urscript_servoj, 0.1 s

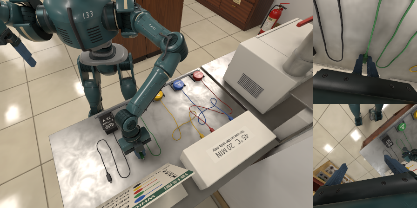R joints 140 27 -108 91 -47 97 -121, 402 -109 367, 0 0 -100, 0 100 0, 110. L joints 96 34 -117 80 -99 63 -101, 587 241 16, 27 15 -95, -46 89 1, 13. Torso joints 384. Base. Camera 785 301 680, -56 2 -83, 6 100 -1
servoj([2.4397, 0.4786, -1.8807, 1.5823, -0.8161, 1.7009, -2.1091]) # right
rq_move(0) # right
servoj([1.6743, 0.5914, -2.0504, 1.4032, -1.7342, 1.0984, -1.7630]) # left
rq_move(225) # left
set_torso([0.384])
set_base([0.000, 0.000, 0.0000])

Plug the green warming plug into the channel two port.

servoj([1.6788, 0.5930, -2.0489, 1.4059, -1.7317, 1.1028, -1.7643]) # left
rq_move(255) # left
set_base([0.000, 0.000, 0.0002])
